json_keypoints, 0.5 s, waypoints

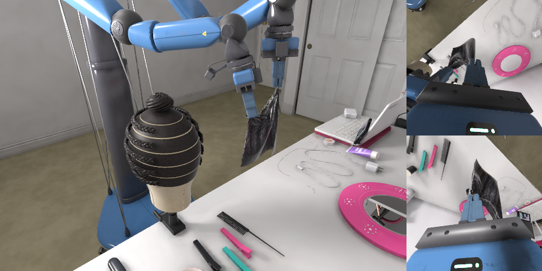R 687 104 1027, 25 13 -96, -70 71 -8, 2. L 684 212 1090, 7 -2 -100, 71 71 4, 2. Camera 1114 -410 1297, -70 55 -46, 63 77 -3
{"right": {"points": [657.1, 88.1, 1141.8, 694.6, 96.0, 1027.6, 679.1, 111.8, 1025.7]}, "left": {"points": [675.9, 214.4, 1209.6, 691.9, 220.2, 1090.3, 676.3, 204.6, 1089.5]}}

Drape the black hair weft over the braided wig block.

{"right": {"points": [704.2, 21.7, 1219.7, 749.4, 26.5, 1108.1, 731.1, 39.8, 1103.6]}, "left": {"points": [717.8, 162.6, 1273.5, 749.0, 164.9, 1157.1, 731.1, 150.8, 1154.3]}}
